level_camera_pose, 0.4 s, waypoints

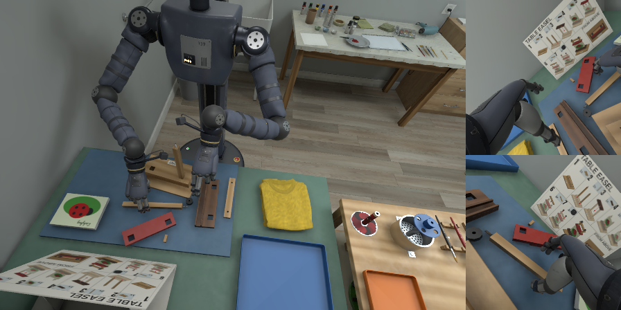R -284 849 408, 0 100 0, 10 0 -100, 66, tips 14 6 124, 24 87 125, 6 87 125, -10 40 66, -22 39 59. L -64 679 410, 0 100 0, 22 0 97, 96, tips 15 12 123, 23 -106 124, 6 -106 125, -10 -40 66, -21 -39 59. Base. Camera 922, 5 80 60, 100 -6 0
R429712352500600500510500400066t500500500i500500500m500500500r500500500l500500500 L484670353500600500522500597096t500500500i500500500m500500500r500500500l500500500 B500500500

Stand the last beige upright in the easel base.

R429713352500600500499500400066t500499500 Li499500500
